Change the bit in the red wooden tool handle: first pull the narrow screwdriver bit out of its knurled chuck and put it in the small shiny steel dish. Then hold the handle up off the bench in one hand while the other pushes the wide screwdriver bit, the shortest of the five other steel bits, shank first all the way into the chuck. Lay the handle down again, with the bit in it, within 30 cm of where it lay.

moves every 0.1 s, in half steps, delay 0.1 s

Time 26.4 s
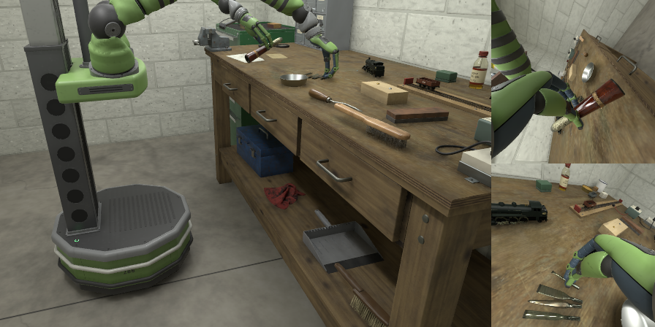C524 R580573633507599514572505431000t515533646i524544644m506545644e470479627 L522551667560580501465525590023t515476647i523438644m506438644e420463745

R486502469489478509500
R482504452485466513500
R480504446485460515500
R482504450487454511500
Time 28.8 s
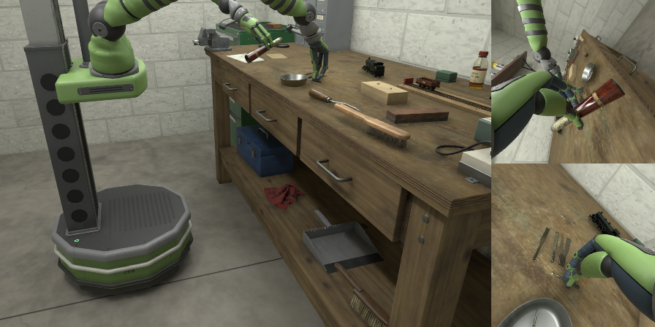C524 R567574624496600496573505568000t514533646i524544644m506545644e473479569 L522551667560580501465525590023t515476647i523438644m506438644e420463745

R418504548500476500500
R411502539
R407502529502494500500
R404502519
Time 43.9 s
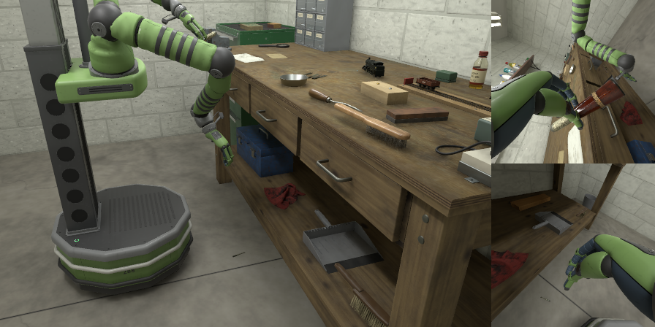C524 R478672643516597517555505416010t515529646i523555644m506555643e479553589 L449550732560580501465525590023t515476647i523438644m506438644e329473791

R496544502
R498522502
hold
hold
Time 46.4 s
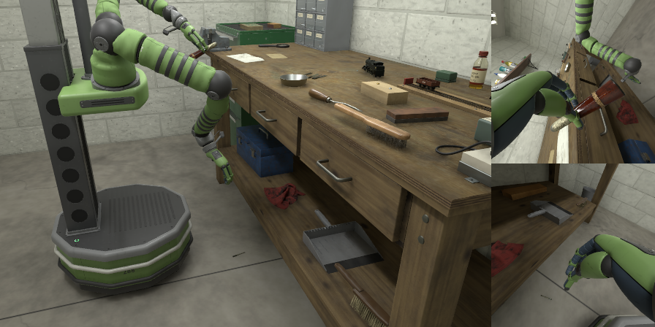C524 R477694643518597517552505415010t515529646i523555644m506555643e476573592 L449565732560580501465525590023t515476647i523438644m506438644e329485792

R500548498e500550500 L498548498e502550500
R500548498e500550500 L498546498e502550500
R500546498e500550500 L498544498e500548498
R500548500e500550500 L500546498e502550500
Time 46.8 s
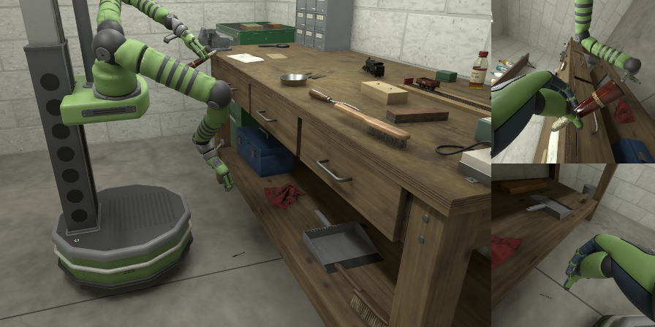C524 R477703643518597517552505415010t515529646i523555644m506555643e476582592 L449573732560580501465525590023t515476647i523438644m506438644e330494792

R500550500e500552502 L500548498e502550500
R498550500e500552502 L500550498e502552500
R498552498e500554502 L498552498e500554500
R498550498e500554500 L498550498e500552498
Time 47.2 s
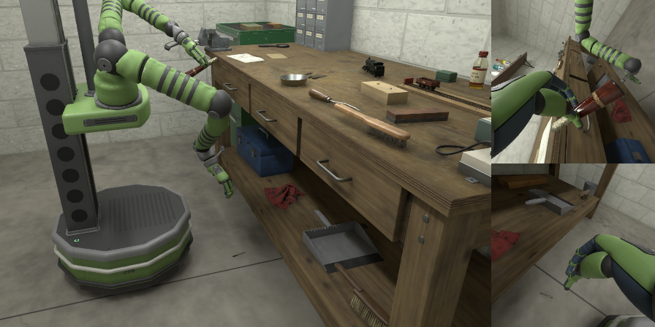C524 R477712643518597517552505415010t515529646i523555644m506555643e476591592 L449582732560580501465525590023t515476647i523438644m506438644e330503792

R500554498e500556500 L498552498e500554500
R500552500e500554500 L498550498e500554500
R500552500e500554500 L498550498e500554500
R500552500e500554502 L498550498e500554500
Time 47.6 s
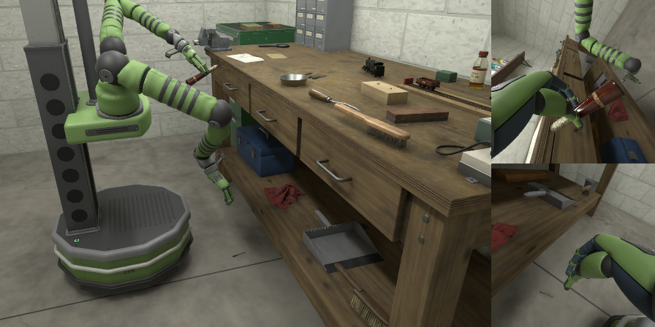C524 R477721643518597517552505415010t515529646i523555644m506555643e476600592 L449591732560580501465525590023t515476647i523438644m506438644e330512792

R500552498e500554500 L498550498e500554500
R500552498e500554500 L498550498e500554500
R500550498e500554500 L498550498e500552500
R500554500e500556502 L500552498e502554500
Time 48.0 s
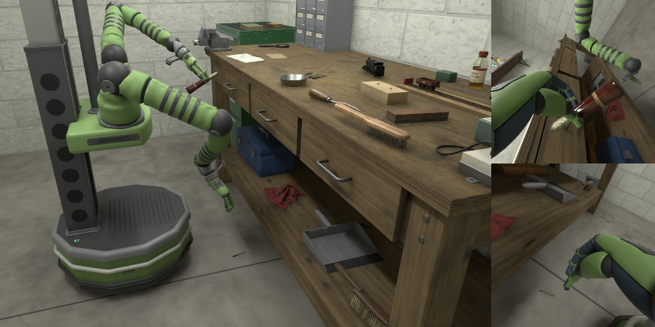C524 R477730643518597517552505415010t515529646i523555644m506555643e476609592 L449600732560580501465525590023t515476647i523438644m506438644e330521792

R500554500e500556500 L500552498e502554500
R498556500e500558502 L500554498e502556500
R498556500e500558500 L498554498e500556500
R500554500e500556500 L498552498e500556500
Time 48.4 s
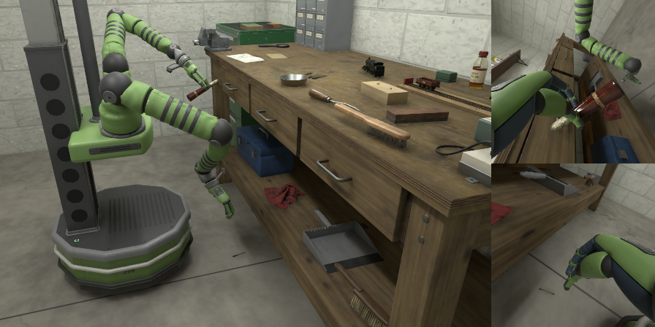C524 R477739643518597517552505415010t515529646i523555644m506555643e476618592 L449609732560580501465525590023t515476647i523438644m506438644e330530792

R500554500e500556500 L498552498e500556500
R500554498e500556500 L498552498e500556500
R500556498e500556500 L498554500e502556500
R500552498e500554500 L498550500e500554500
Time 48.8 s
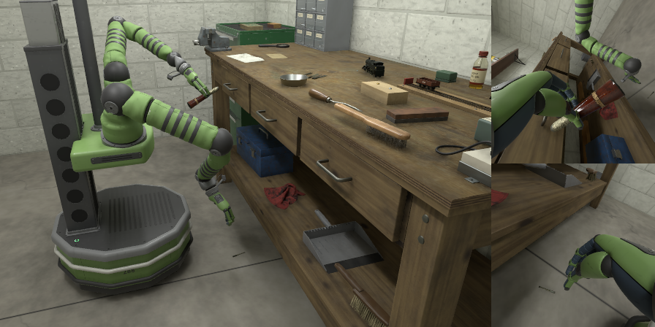C524 R477749643518597517552505415010t515529646i523555644m506555643e476628592 L449619732560580501465525590023t515476647i523438644m506438644e330539792

R500550500e500552500 L500550500e502552500
R500548500e500552500 L500548498e502552500
R500550500e500552500 L500550498e502552500
R500550500e500554500 L498550498e500552500
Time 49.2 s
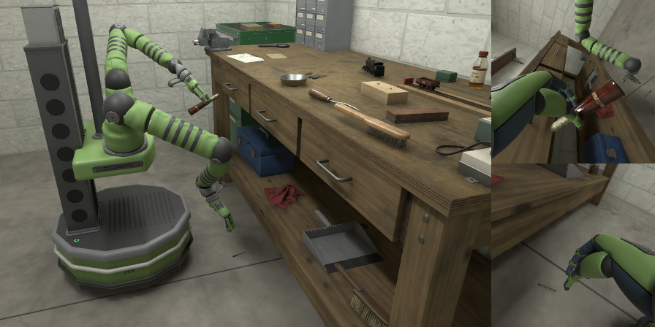C524 R477758643518597517552505415010t515529646i523555644m506555643e476637592 L449628732560580501465525590023t515476647i523438644m506438644e330548792

R498552500e500554500 L498550498i498517493m499510496e500552500
R498554500e500554502 L498552498e500554500
R498554500e500554502 L498552498e500554500
R500552500e500554500 L498552498e500554500
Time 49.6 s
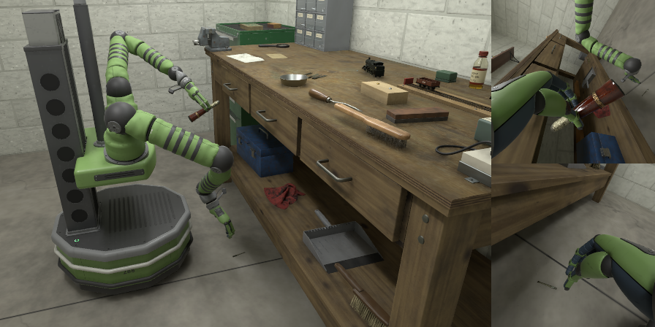C524 R477767643518597517552505415010t515529646i523555644m506555643e476646592 L449637732560580501465525590023t515476647i523439644m505438644e330557792

R500550500e500554500 L500550498e500554500
R500548500e502552498 L500546498e498552498
R500544500e504550498 L500540500e496550496
R500536500e502542496 L498534500e496542496
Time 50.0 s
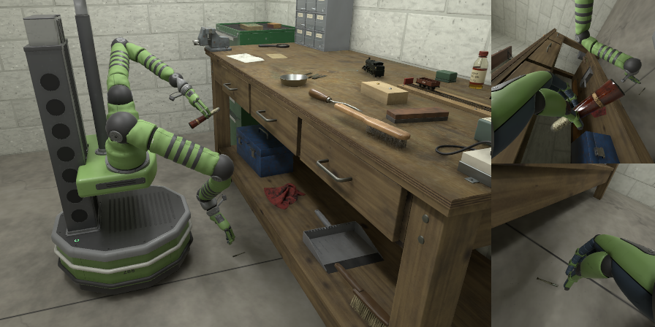C524 R477775643518597517552505415010t515529646i523555644m506555643e476655592 L449646732560580501465525590023t515476647i523439644m505438644e330566792

R500526498e502532498 L498526500e498532498
R500518498e500520500 L498518498e500520500
Re500512500 Le502512500
hold
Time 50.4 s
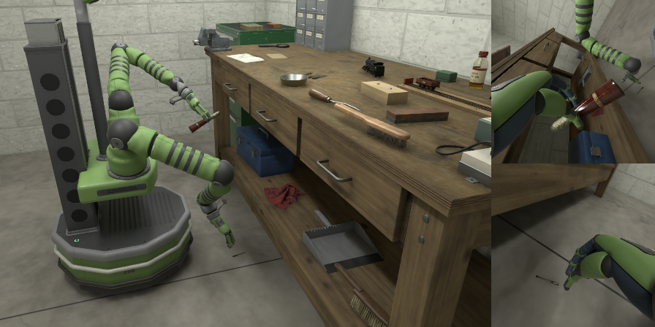C524 R477780643518597517552505415010t515529646i523555644m506555643e476660591 L449650732560580501465525590023t515476647i523439644m505438644e329572791

hold
hold
R510508504496498506500t500498500i500501500m500501500
R520518507492496514500
R532528513489494524500
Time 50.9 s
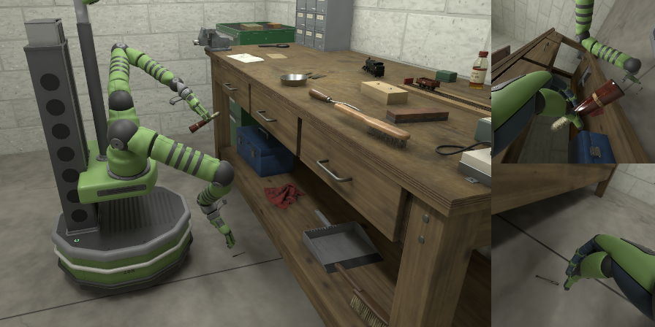C524 R477780643517597517552505415011t515529646i523555644m506555643e476661591 L448650732560580501465525590023t515476647i523439644m505438644e329573791

R538536513487492530500
R536548513487492528500
R530558511491492522500
R516558508494496514500
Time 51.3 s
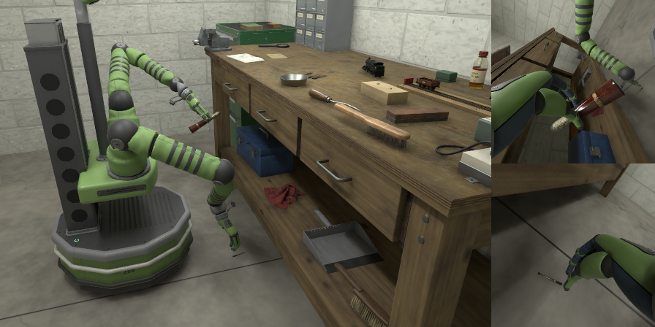C524 R482786644502600510554507416013t515528646i523555644m506556643e476661596 L448650732560580501465525590023t515476647i523439644m505438644e329573791

R510548502
R502530500
hold
hold
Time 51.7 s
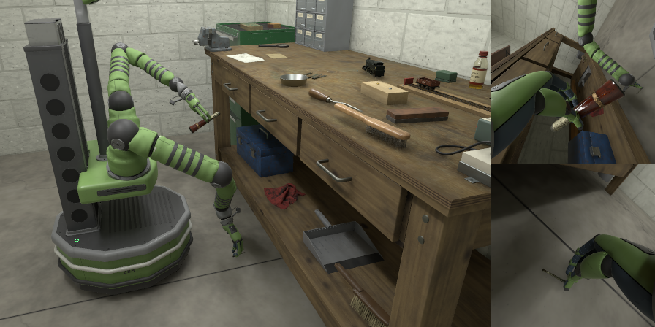C524 R484795645495600507555509417013t515528646i523555644m506556643e474666600 L448650732560580501465525590023t515476647i523439644m505438644e329573791

hold
hold
R498508502500506496500i500499500m500499500
R496514504502510494500
R496520504
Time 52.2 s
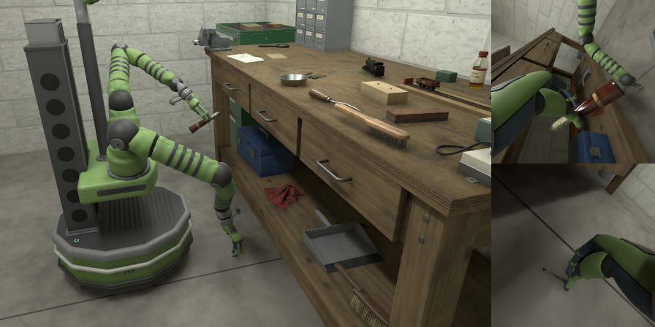C524 R484796645496600507555508417013t515528646i523555644m506555643e473667600 L448650732560580501465525590023t515476647i523439644m505438644e329573792

R500518502
R500514500
R500510500 Lt503477499
R500506500
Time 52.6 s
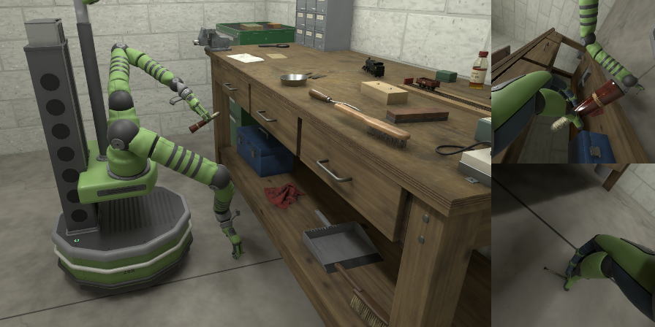C524 R484799646498600508552508415012t515528646i523555644m506555643e472670601 L448650732560580501465525590023t515476647i523439644m505438644e329573792

hold
hold
Rt499500500
R498502500t500503500i500499501m500498501e496508496
Rt500505500i500496501m500496501
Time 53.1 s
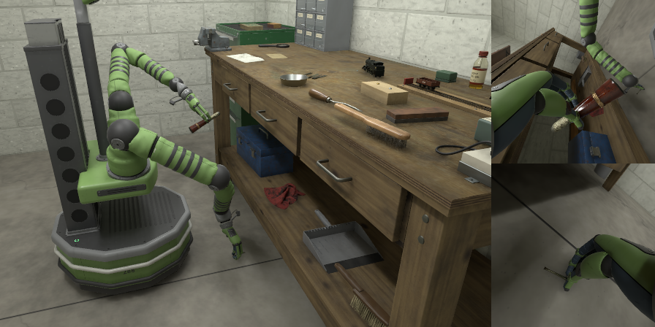C524 R484799645498600508552508415012t515527646i523554643m506554643e471670602 L448650732560580501465525590023t516477647i523439644m505439644e329573792

Rm500495500
R498502502t500505500i500495500m500494500
Rt500504500i500494500m500494500
Rt500504499i500494499m500495500
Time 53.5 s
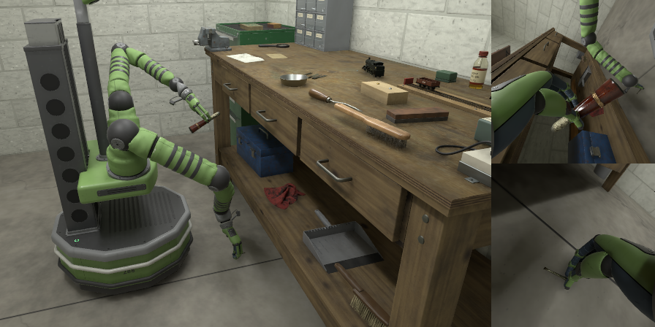C524 R484799645498600508552507415004t515531646i523551644m506549644e471670601 L448650732560580501465525590023t516477647i523439644m505439644e329573792

Rt500501500i500498499m500500499
Rt500504500m500500499
Rt500503500
Rt500505500i499498499m500498499 Lt501477499
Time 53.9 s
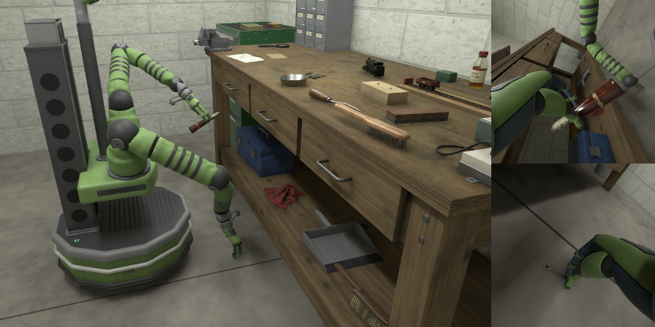C524 R484799645498600508552508415002t515531646i523548644m506548644e471670601 L448650732560580501465525590023t516477647i523439644m505439644e329573792

hold
hold
R498500502
R498498500
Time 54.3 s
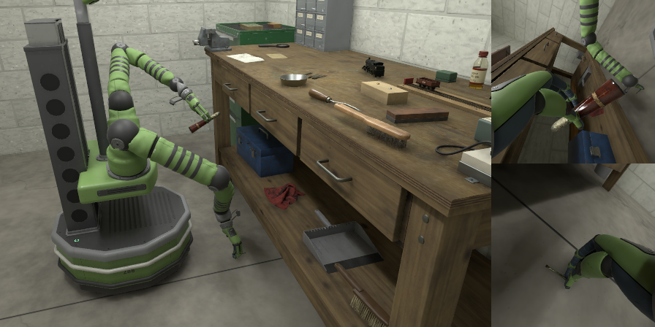C524 R484799646498600508552508415001t515532646i523549644m506548644e471670601 L448650732560580501465525590023t515476648i523439644m505439644e329573792

R498496500
R498492500
R500488500
R500486500
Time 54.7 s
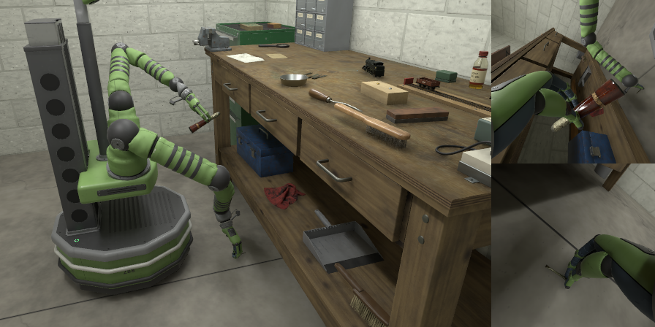C524 R484799646498600508552508415000t515532646i523548643m506547644e471670601 L448650732560580501465525590023t515476648i523439644m505439644e329573792

Rt501502500i500499500
R500494500t500501500i500498500
hold
R500498500m500499500
